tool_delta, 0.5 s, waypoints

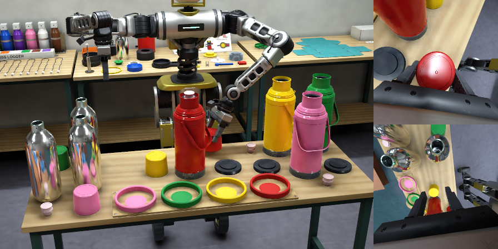R -315 563 1718, 0 100 -1, -16 1 99, 46. L 93 885 1843, -44 88 -17, -37 0 93, 79. Base. Camera 973, -1 41 91, 100 1 0

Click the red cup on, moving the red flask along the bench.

R500500500500499500500 L564499392514500474492 B500500500
